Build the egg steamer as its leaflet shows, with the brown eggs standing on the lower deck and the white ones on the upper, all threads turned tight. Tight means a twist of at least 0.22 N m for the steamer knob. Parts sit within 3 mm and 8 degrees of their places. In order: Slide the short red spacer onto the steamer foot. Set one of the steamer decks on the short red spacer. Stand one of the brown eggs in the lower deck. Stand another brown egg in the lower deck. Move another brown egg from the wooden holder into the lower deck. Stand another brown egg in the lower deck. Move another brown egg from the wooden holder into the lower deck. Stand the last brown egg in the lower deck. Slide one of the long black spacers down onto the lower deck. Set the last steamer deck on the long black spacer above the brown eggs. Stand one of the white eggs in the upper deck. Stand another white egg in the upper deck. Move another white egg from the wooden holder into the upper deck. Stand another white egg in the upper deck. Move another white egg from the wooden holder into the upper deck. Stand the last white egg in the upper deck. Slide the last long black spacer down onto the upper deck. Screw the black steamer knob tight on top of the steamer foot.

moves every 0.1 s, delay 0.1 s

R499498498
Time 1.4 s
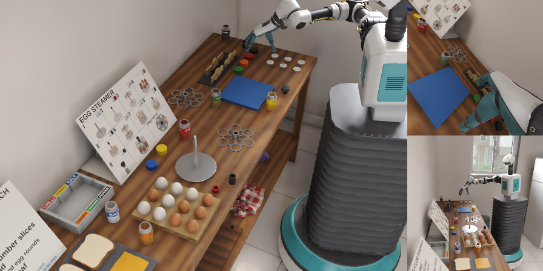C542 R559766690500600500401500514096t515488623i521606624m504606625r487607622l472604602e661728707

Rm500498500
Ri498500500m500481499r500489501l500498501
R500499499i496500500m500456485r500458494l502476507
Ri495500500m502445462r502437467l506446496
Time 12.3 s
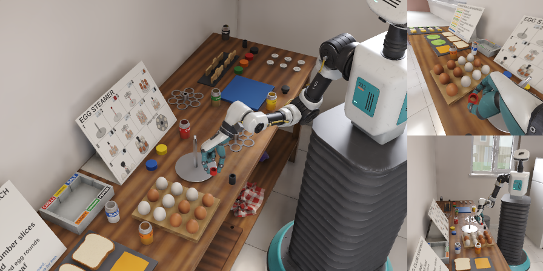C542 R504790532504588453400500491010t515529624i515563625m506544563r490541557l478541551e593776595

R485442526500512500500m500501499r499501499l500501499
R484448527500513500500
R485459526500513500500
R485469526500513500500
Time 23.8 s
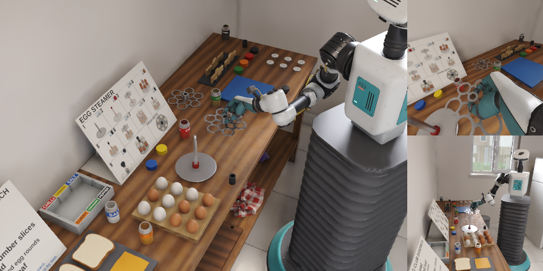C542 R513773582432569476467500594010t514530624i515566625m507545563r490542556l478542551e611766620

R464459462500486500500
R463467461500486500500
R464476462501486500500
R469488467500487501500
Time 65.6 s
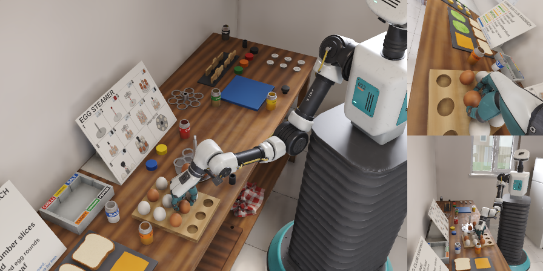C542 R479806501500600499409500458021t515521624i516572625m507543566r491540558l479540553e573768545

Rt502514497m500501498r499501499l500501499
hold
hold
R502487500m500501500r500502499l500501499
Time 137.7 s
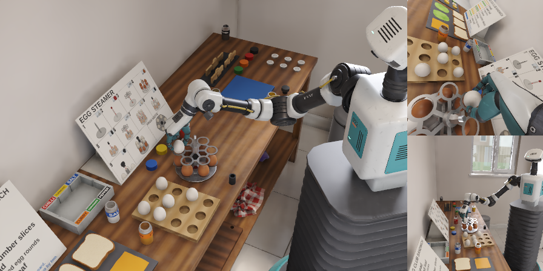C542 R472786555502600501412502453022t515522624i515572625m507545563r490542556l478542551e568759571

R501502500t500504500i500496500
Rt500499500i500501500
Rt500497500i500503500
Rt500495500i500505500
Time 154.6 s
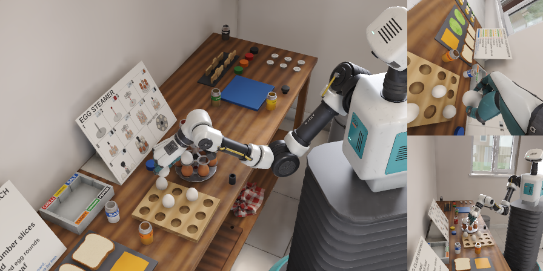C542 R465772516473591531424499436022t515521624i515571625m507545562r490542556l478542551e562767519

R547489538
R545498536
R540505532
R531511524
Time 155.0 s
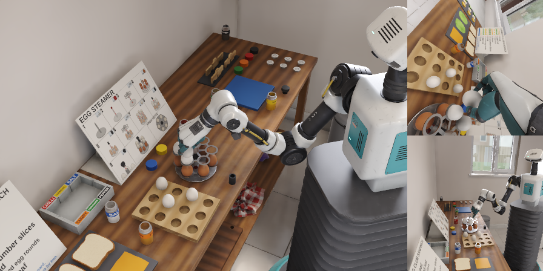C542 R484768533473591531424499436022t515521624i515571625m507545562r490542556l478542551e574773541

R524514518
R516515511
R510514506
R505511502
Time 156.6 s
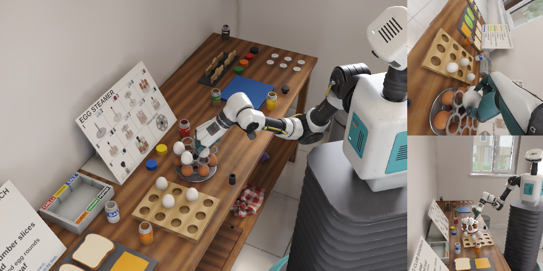C542 R496779542474591531424500436022t515521624i515571625m507545562r490542556l478542551e591773562

hold
R501506498502500499500
R501514498503500499500
R500516498503500499500
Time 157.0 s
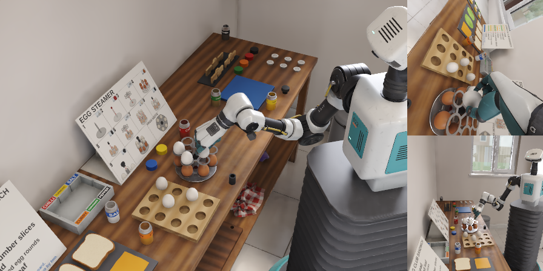C542 R496780542474591532424501436022t515521624i515571625m507545562r490542556l478542551e591774560

R500513499
R501509499
R501506499t500511498i501489498r500501500
Rt500504499i500496499
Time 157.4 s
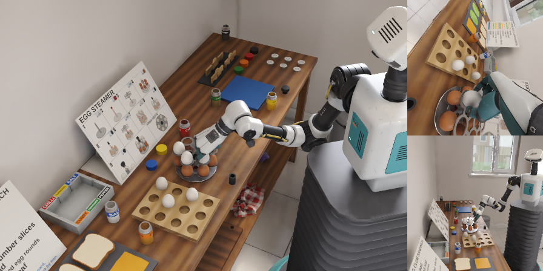C542 R496786542475590535424504436022t515521624i515571625m507545562r490542556l478542551e594776556

R501500499t500499500i500501500r500499500
Rt501497500i501503500r500499500
Rt501495500i501505500
Rt500494500i500507500m500499505r500500503l500499504
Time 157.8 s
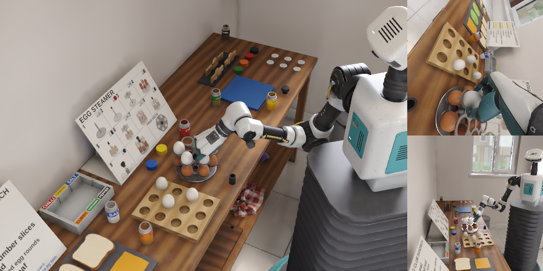C542 R496787542475590535424504436026t515518624i515573625m507545562r490542556l478542551e594776556

Rt500496500m500499506r500499504l500499503
Rt500499500i500503500m500500506r500499507l501498505
Rm499500506l500500503
Rm499500505r500500504l500501503
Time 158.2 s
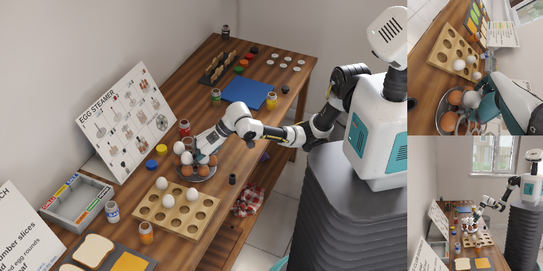C542 R496787542475590535424504436033t515514624i515579625m507544568r490541560l478540554e594776556

Rm500499504l500500503
Rm500500502r500500502l500500502
Rl501498502
R500496499
R500487499l501499501
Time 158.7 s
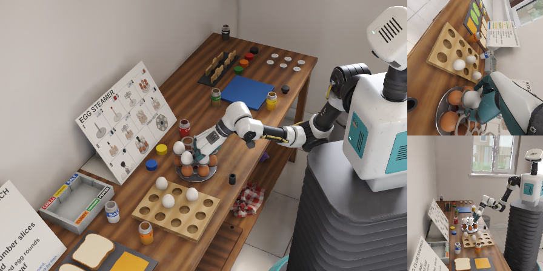C542 R496787542475590535424504436032t515514624i515580625m506544574r490540565l478539559e594776556

R501477498
R500473497499501499500
R498475495498502498500t500499500i500501500
R494483488495505496500
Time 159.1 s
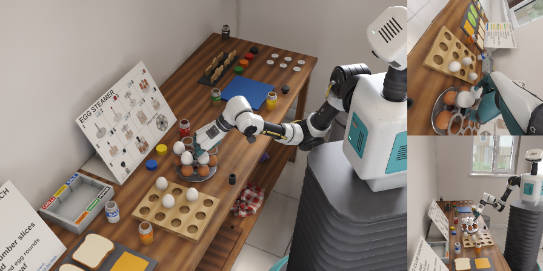C542 R496780542476591534423504436032t515514624i515580625m506544574r490540566l479539559e590775557

R491493479491508494500
R487502471487511493500
R485508467485514492500
R486510470485513493500
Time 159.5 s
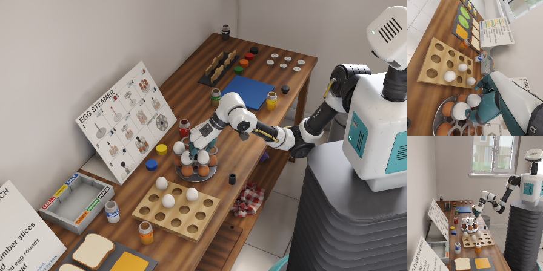C542 R492777533487596524417502445033t515514624i515580625m506544574r490540566l479539560e581775545

R489510475487510495500
R492511481489508496500
R494510485492506497500
R497509491495504499500
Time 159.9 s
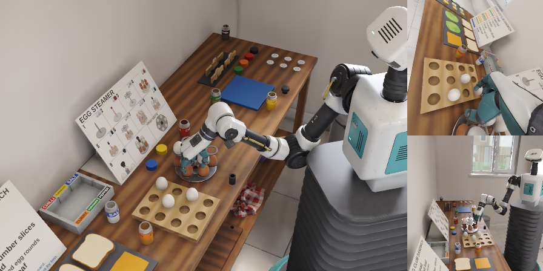C542 R487782521499600505409501459033t515514624i515580625m506544574r490540566l479539560e576775535

R499507494497502500500
R500504497
R500501498
R501500499
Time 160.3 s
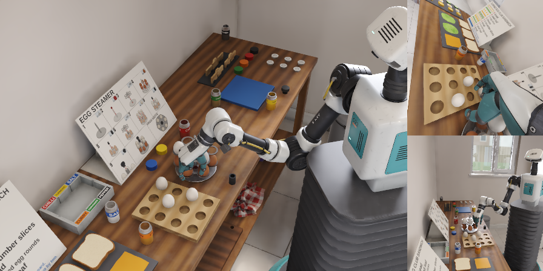C542 R486786519500600500407500462033t515514624i515580625m506544574r490540566l479539560e577775533

hold
hold
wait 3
R502498500
hold
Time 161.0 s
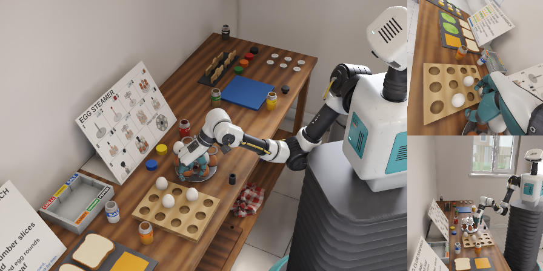C542 R486786518500600500407500462033t515514624i515580625m506544574r490540566l479539560e577775533

hold
hold
R500508495
R500519491
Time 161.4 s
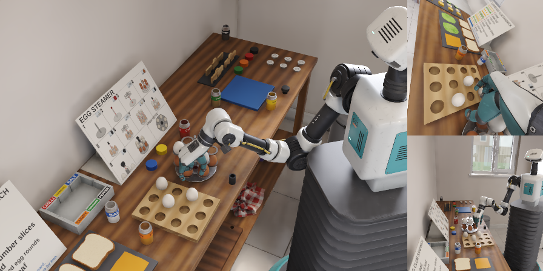C542 R486787519500600500407500462033t515514624i515580625m506544574r490540566l479539560e577775533

R500529491
R500533494
R500530497
R501523498
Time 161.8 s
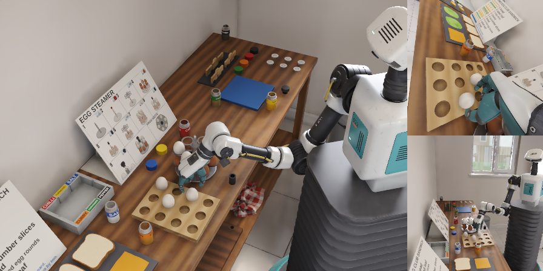C542 R486800516501600500407501462033t515514624i515580625m506544574r490540566l479539560e581777530

R501512499
R501506499
hold
hold
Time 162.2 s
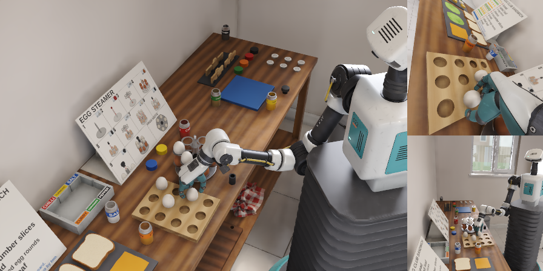C542 R485806515500600500407500462033t515514624i515580625m506544574r490540566l479539560e583777530

Rt500505500i500495500
hold
Rt500505500i500495500
Rt500504500i500495500
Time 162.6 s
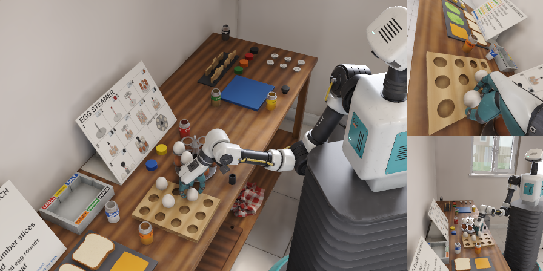C542 R485806515500600500407500462027t515518624i515576625m506544574r490540566l479539560e584777530

Rt500504500i500495500
Ri500498500
Rt500499500
Rt500504499i500494499l500500499
Rt500510498i501488498m500500497r500500497l500500498
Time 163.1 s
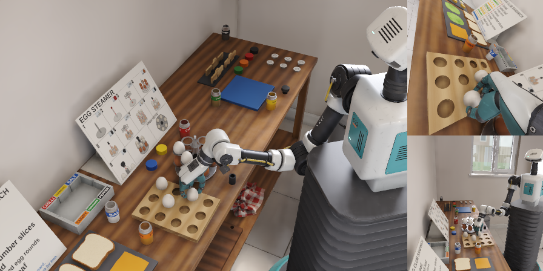C542 R485806515500600500407500462024t515520624i515574626m506544574r490540566l479539560e584777530

Rt501514497i502485497l501500497
Rm500500497r500500497
Rt501514498i501485497m500500497r500500497l501500497
Rm500500497
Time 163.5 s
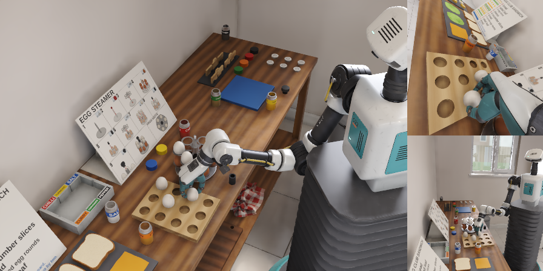C542 R485806515500600500407500462021t515522624i516572625m506544571r491540562l480539557e584777530

Rm500500497r500500497l500500498
Rt501514497m500500497r499500497l500500498
R501497500
R501488500m500500497r500501498l500501498
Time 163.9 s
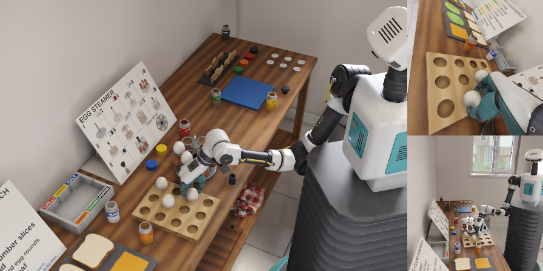C542 R485806515500600500407500462021t515522624i515572625m506544567r490540559l479539554e584777530

R501477500
R501466503500501500500
R500457508m500501498r499501499l500501499
R498451519
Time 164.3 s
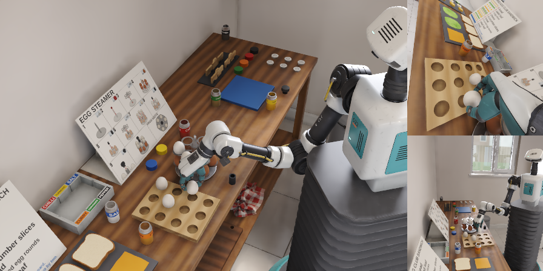C542 R485795517500600500407500463021t515522624i515572625m506544564r491541558l479540552e581777530

R498448530
R497450538500501500500r500501499l500501499
R497455542
R496460547500502500500
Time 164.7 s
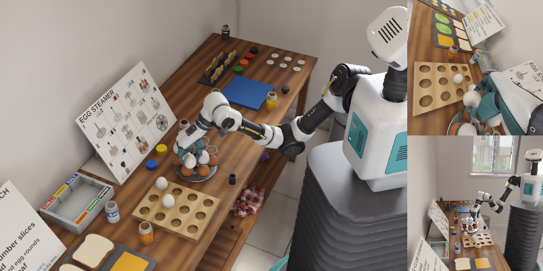C542 R484774531500600500407500464022t515522624i515572625m506545563r490542556l478541551e572771546

R496467550
R496477550499501500500
R496488548499502500500
R496501543
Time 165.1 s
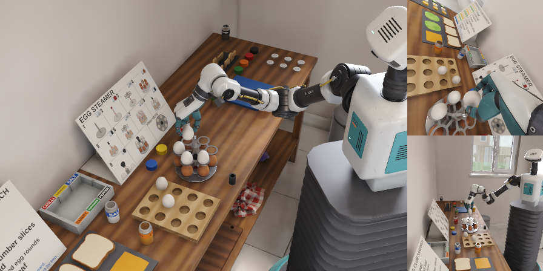C542 R482763553500600500406500466022t515522624i515572625m506545563r490542556l478542551e571755578

R497513536500501500500
R498521526
R499524517
R500522509
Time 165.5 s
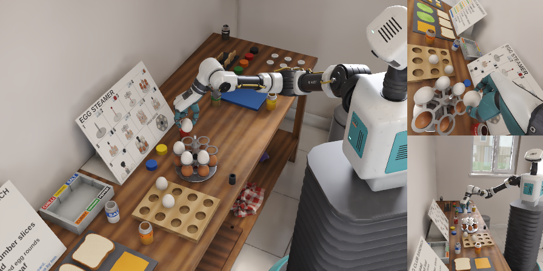C542 R480770567501600499405500467022t515522624i515572625m506545563r490542556l478542551e577744593

R500518503
R501512500
R501508499
R501503499
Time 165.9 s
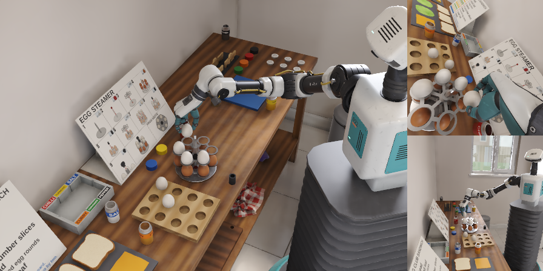C542 R480777569500600500405500467022t515522624i515572625m506545563r490542556l478542551e579746592

R501501499t500514497r500501500
hold
hold
hold
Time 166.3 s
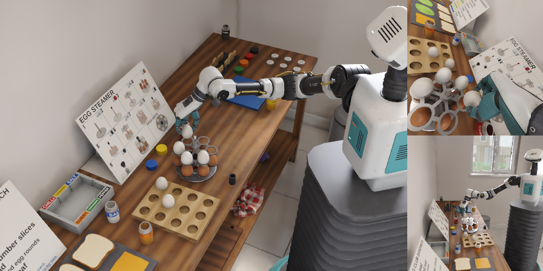C542 R480779569500600500405500467022t515522624i515572625m506545563r490543556l478542551e580747591

R500506499501500499500
R500513499502500497500
R500515499
R500513499501500499500
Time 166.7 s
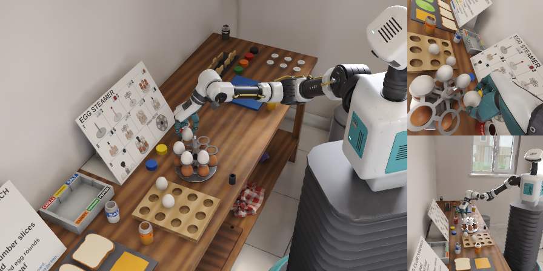C542 R480783569503600501406503467022t515522624i515572625m506545563r490543556l478542551e579750588

R501509499
R501505499t501510498i502489498
R501502499t500503499i501496499
Rt500499500i500501500
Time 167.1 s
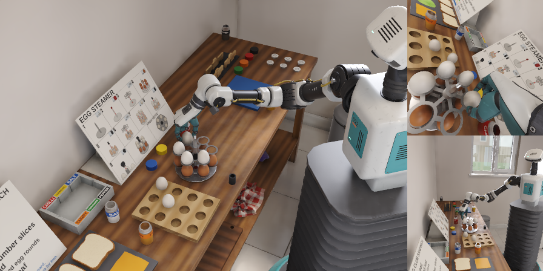C542 R480787569503600502406504467022t515521624i515572625m506545563r490543556l478542551e579753585

Rt500497500i499503500
Rt500496500i499505500
Rt500494500i500507500m500499505r500498503l500498504
Ri500504500m500499506r500497504l500499503
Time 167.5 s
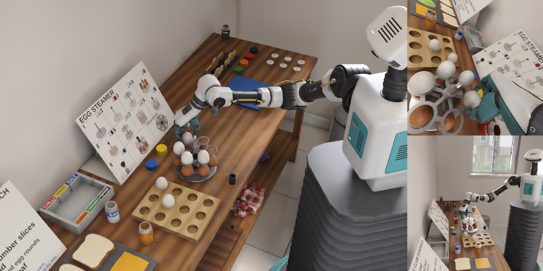C542 R480787569503600502406504467028t514517624i514576625m506545563r490543556l478542551e579753585

Rt501498500i501502500m500500507r500498506l501498506
Rm500500506
Rm500500505l500500503
Rr500500502l500500502
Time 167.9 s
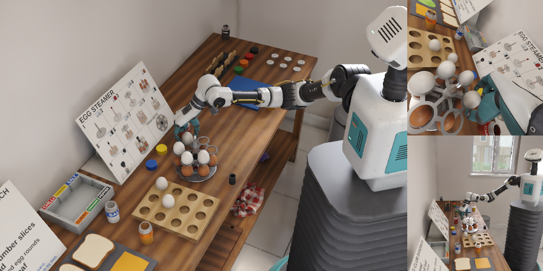C542 R480787569503600502406504467032t515514624i515579625m506544571r490540563l479539557e579753585

Rm500500502r500500502l500500502
Rr500500502
R501497499r500500502
R501488499
R501478499
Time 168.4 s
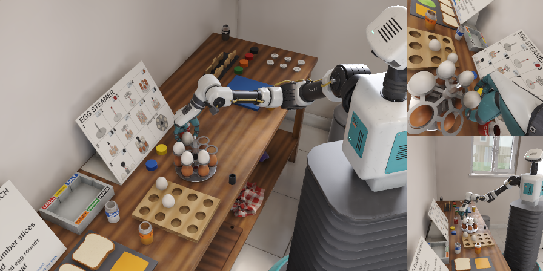C542 R480787569503600502405504468032t515514624i515580625m506544574r490540565l478539559e579753585

R502471498
R505469494501498500500t500499500i500501500
R512472483503494501500
R519474472505491503500
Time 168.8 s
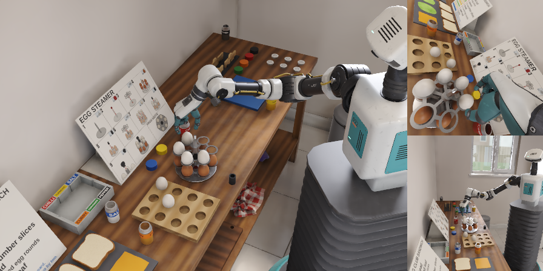C542 R481775567503600503406504465033t515514624i515580625m506544574r490540566l478539559e578748589

R524479466506488505500
R526484464506487505500
R523489467506489504500
R519492472505491504500
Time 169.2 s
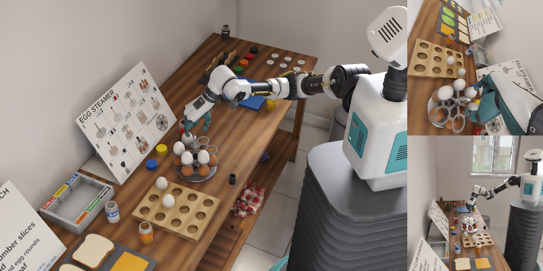C542 R491767553494599512413501450033t515514624i515580625m506544574r490540566l478539559e581747592

R514496478504492503500
R511499484503494502500
R507501489501496501500
R505503493501498501500
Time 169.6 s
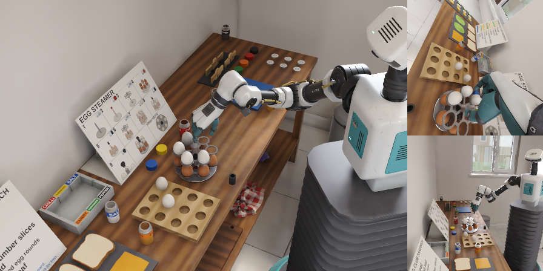C542 R497766545488598516419500441033t515514624i515580625m506544574r490540566l478539559e583755585

R502503496
R501501497
hold
hold
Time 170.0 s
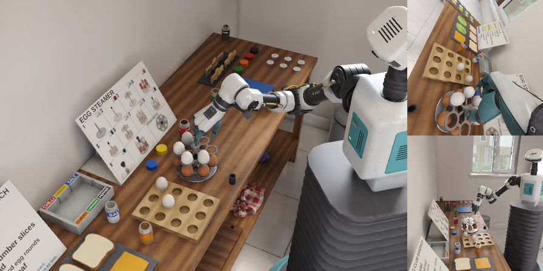C542 R497768544488598517420500440033t515514624i515580625m506544574r490540566l478539559e584757583

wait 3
R500499498
hold
R500499498
hold
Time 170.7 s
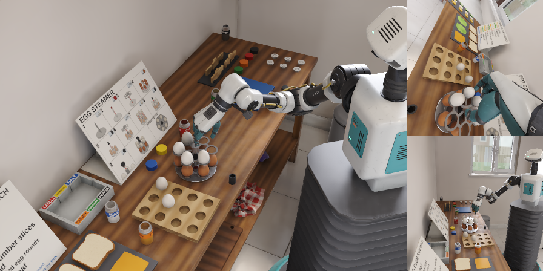C542 R497768544488598517420500440033t515514624i515580625m506544574r490540566l478539559e584758583

hold
R498508498
R497519497
R497530496
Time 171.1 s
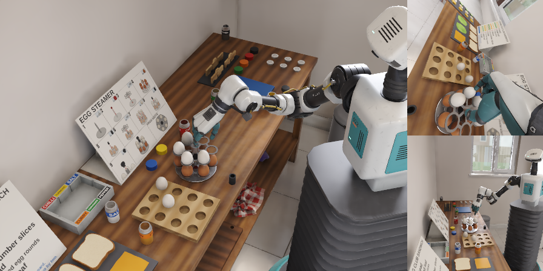C542 R496771543488598517420500440033t515514624i515580625m506544574r490540566l478539559e584759581

R497535497
R499531498
R501522499
R501512499
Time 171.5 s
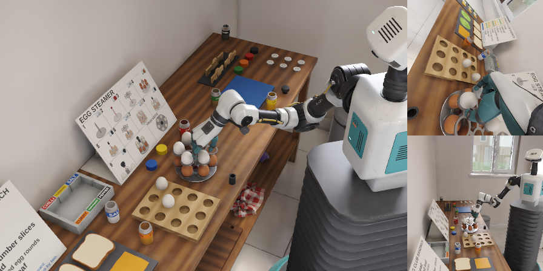C542 R495785543488598517420500440033t515514624i515580625m506544574r490540566l478539559e590768571

R501505499
R500501499
hold
hold
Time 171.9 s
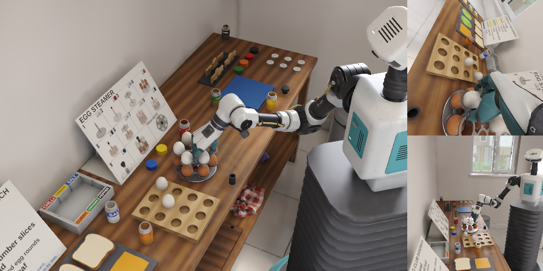C542 R495787543488598517420500440033t515514624i515580625m506544574r490540566l478539559e591769570

Rt500505500i500495500
hold
Rt500505500i500495500
Rt500504500i500495500
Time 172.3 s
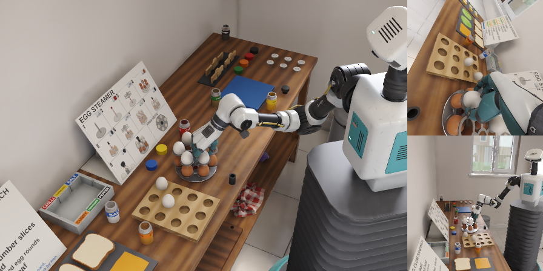C542 R495787543488598517420500440027t515517624i515576625m506544574r490540566l478539559e591769570

Rt500504500i500495500
Ri500495500
Rt500501500i500499500
Rt500506499i500494499m500500499r500500499
Rt501512498i501489498m500500497r500500497l501500497
Rt501514497i502486497
